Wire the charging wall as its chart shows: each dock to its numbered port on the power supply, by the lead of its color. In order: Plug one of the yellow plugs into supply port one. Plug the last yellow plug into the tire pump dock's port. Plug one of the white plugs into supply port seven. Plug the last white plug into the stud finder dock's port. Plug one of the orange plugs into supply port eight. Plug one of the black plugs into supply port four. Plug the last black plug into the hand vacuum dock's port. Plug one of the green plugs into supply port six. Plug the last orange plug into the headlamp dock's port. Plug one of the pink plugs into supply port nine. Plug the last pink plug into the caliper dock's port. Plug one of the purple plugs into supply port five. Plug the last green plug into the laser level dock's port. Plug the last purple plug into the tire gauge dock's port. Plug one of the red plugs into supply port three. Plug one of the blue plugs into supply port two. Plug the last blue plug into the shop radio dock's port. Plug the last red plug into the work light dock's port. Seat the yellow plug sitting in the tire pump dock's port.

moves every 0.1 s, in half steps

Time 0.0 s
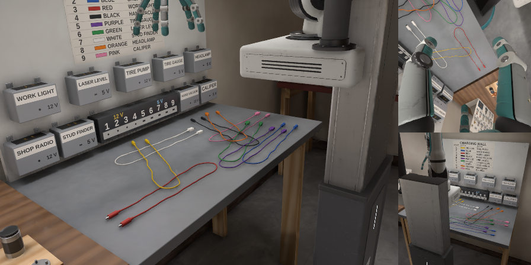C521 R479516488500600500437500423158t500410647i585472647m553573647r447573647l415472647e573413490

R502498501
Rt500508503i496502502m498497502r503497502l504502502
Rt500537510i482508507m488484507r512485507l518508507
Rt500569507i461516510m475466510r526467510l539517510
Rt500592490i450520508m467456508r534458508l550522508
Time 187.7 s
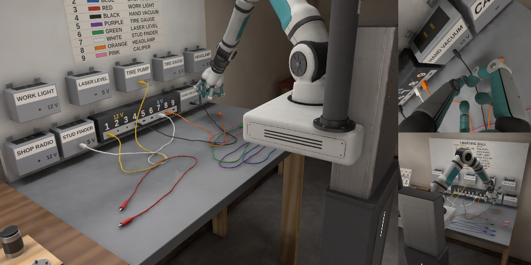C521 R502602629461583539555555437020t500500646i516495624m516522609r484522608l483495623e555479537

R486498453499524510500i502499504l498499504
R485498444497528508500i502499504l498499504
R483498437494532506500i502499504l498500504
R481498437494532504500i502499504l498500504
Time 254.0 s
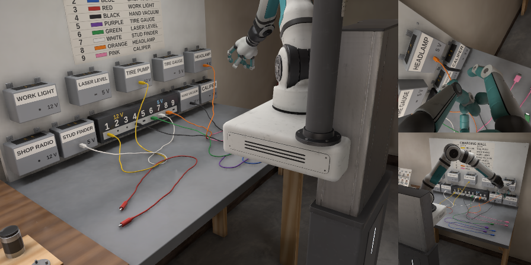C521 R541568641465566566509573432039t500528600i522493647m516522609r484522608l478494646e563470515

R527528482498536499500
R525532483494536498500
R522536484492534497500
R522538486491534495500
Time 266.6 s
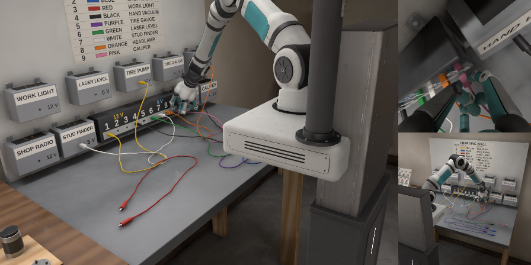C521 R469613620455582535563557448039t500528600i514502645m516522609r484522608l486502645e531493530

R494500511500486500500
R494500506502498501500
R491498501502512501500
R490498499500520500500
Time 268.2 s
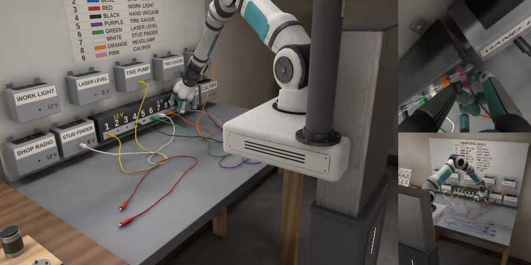C521 R469613621456583536563556446039t500528600i514503645m516522609r484522608l486503645e531493530

R495506503
R495506503
R495502503
R494496504
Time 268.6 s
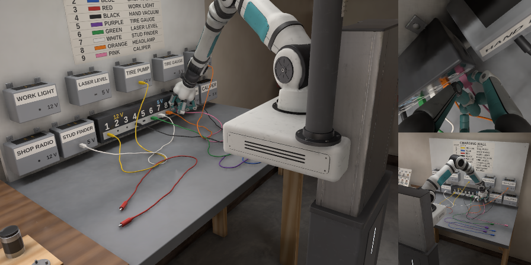C521 R469613621456583536563556446039t500528599i514503645m516522609r484522608l486503645e530494531

R496492505
R497492503
hold
R496502501
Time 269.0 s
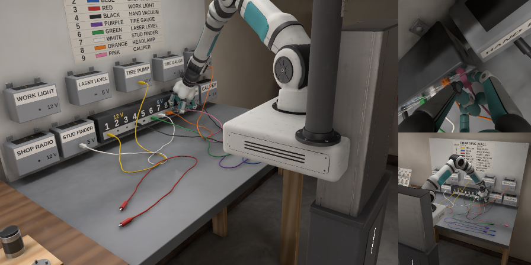C521 R468613621456583536563556446039t500528600i514503645m516522609r484522608l486504645e530494530

R495506503
R497506503
R497500503
R496494501
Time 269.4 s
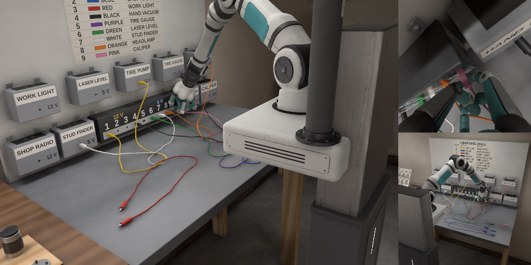C521 R468613621456582536563557446039t500528599i514503645m516522609r484522608l486503645e530494531

R494492500
R494492500
R496496501
R497502503501498503500
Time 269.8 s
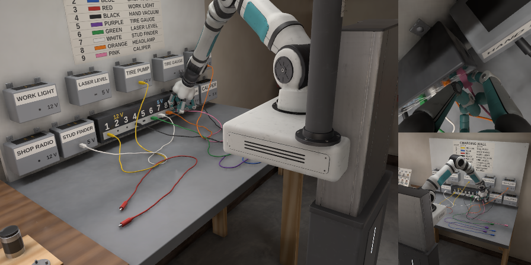C521 R468613621456582536563557447039t500528599i514503645m516522609r484522608l486503645e530494530

R497504501
R496504501
R495500503
R497496503
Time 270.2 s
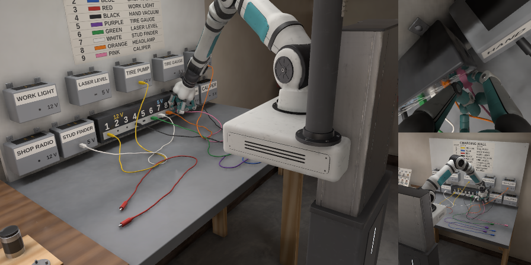C521 R468613621455582536563557447039t500528600i514503645m516522609r484522608l486503645e530494531

R497494503
R496492505
R496494505
R495500503
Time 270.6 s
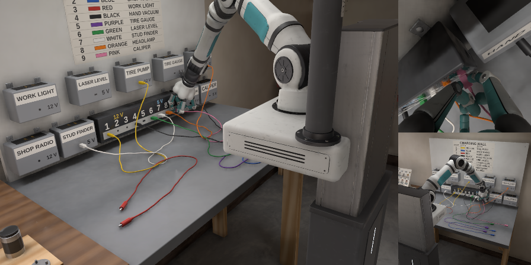C521 R468613621455582535563557447039t500528599i514504645m516522609r484522608l485504645e530494531

R497502503
R496504505
R496500505
R495498503
R495498503
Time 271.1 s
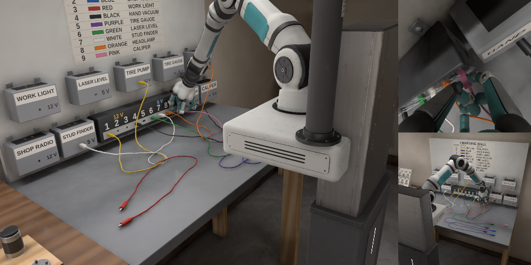C521 R468613621455582535563557447039t500528599i514504645m516522609r484522608l485504645e530494531

hold
hold
R500498500
R503500497
R503500497
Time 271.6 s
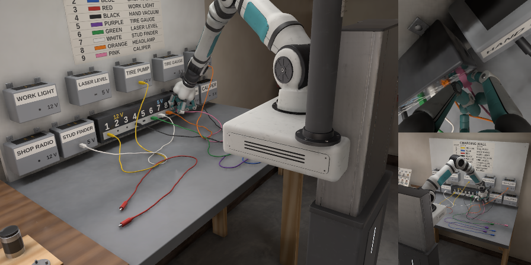C521 R468613621455582536563557447039t500528599i514502645m516522609r484522608l485502645e530494531

hold
hold
hold
Ri506498500l494498500
hold
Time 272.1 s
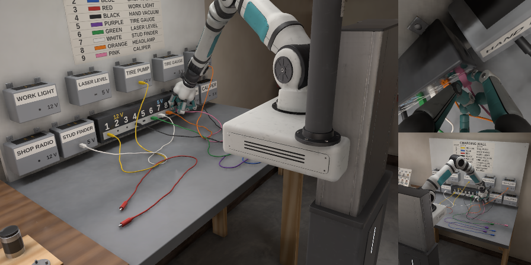C521 R468613621455582536563557447039t500528599i516501645m516522609r484522608l484501645e531494531

hold
Ri506498500l494498500
Ri505495501l496496501
Ri503495501l498495501
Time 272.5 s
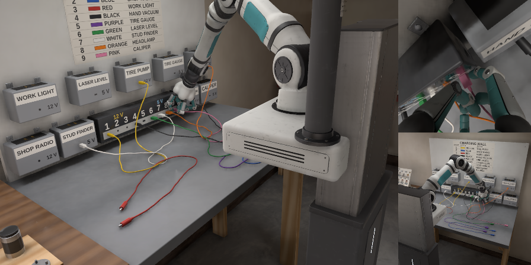C521 R468613621455582536563557447039t500528599i522497646m516522609r484522608l478498646e531494531

Ri500495501l500495501
hold
Rl501498500
Ri499498501l501498500
Ri500499500l502497501
Rl502496501
R503496499i500498500l502496501
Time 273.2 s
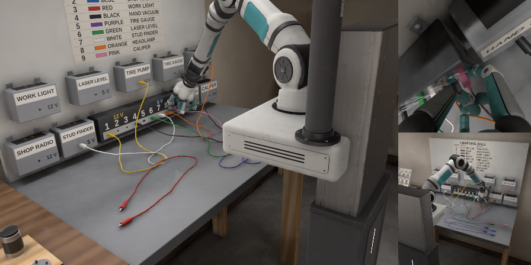C521 R468613621455582536563557447039t500528599i521493646m516522609r484522608l479494647e531494531

R509484492i500499500
R521468482l500496500
R539460467i500501500l499499500
R553460455l498502499
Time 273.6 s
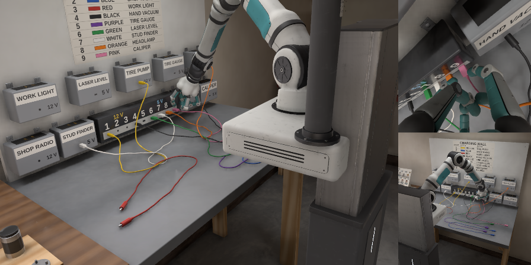C521 R474607616455582536563558447039t500528600i521493646m516522609r484522608l480490647e534487527

R565468446496502499500l499503500
R570476441494504498500
R573484438491508495500
R574492436489510494500
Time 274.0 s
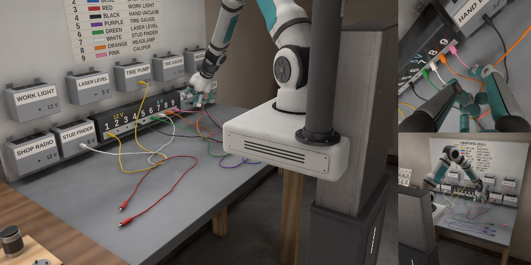C521 R490602603458584534561554442039t500528599i521493646m516522609r484522608l479493647e541476518

R571496439487512496500
R567498444487512496500
R553500456491510495500
R536502468493506496500
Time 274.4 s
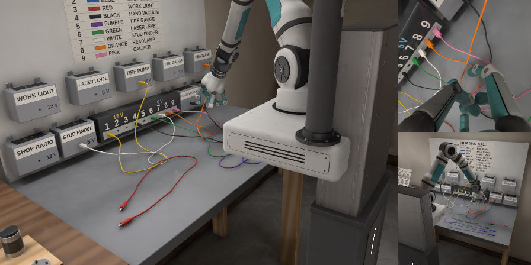C521 R502601593463587531558548434039t500528600i521493646m516522609r484522608l479493647e547469511

R518502483
R508498494498502499500
R503498499
hold
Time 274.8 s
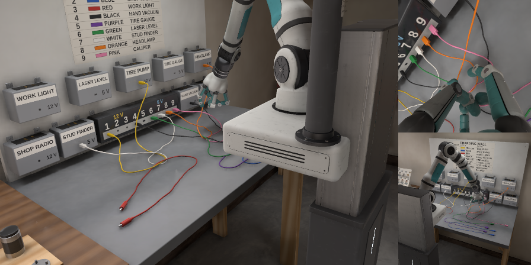C521 R504602591464588530557546432039t500528599i521493646m516522609r484522608l479493647e548468510

hold
B499494500
B496485500
B493475500
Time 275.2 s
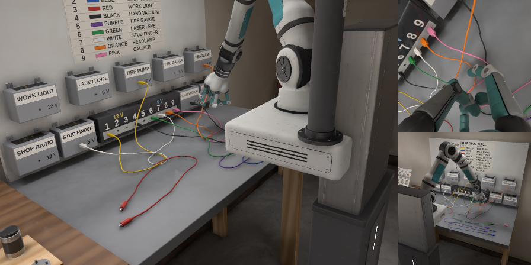C521 R507602593465589530557546432039t500528599i521493646m516522609r484522608l479493647e550468512

B491465500
B489457500
B488451499
B487447499
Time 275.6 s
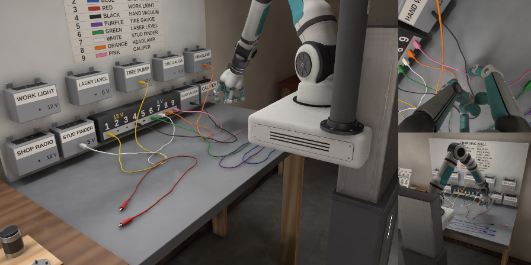C521 R522602604465589530557546432039t500528600i521493646m516522609r484522608l479493647e566468523

B486446500
B486446500
B487448499
B488453499
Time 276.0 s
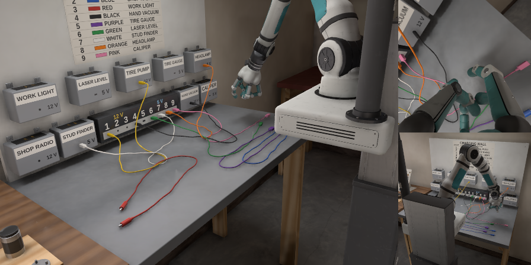C521 R544602621464588530557546432039t500528599i521493646m516522609r484522608l479493647e585468538

B490459500
B492467500
B494477500
B496488500
